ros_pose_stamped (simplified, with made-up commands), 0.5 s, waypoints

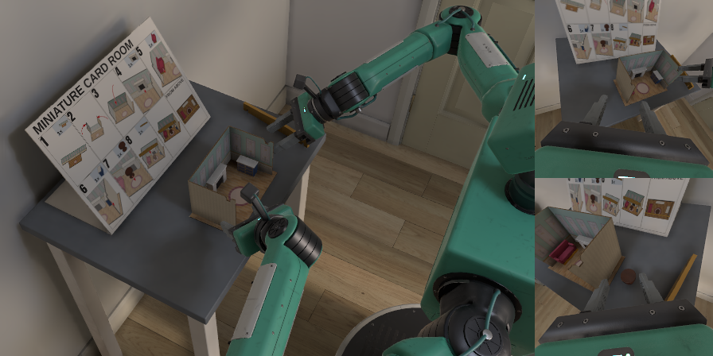R 581 -165 62, 65 41 -64, 54 -84 1, 56. L 507 135 158, 67 -40 -62, -50 -86 2, 60. Base. Camera 184 718 1103, 27 -57 -78, -90 -44 2
right_pose: {position: {x: 0.5810, y: -0.1651, z: 0.0615}, orientation: {x: -0.868, y: -0.257, z: -0.408, w: 0.117}}
right_gripper: {position: 0.0560}
left_pose: {position: {x: 0.5075, y: 0.1352, z: 0.1582}, orientation: {x: 0.869, y: -0.231, z: 0.420, w: 0.120}}
left_gripper: {position: 0.0601}
base: {forward: 0.0000, left: 0.0000, turn_left: 0.000}

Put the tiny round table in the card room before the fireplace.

right_pose: {position: {x: 0.5891, y: -0.1658, z: 0.0616}, orientation: {x: -0.865, y: -0.247, z: -0.421, w: 0.119}}
left_pose: {position: {x: 0.5071, y: 0.1353, z: 0.1584}, orientation: {x: 0.869, y: -0.230, z: 0.420, w: 0.121}}
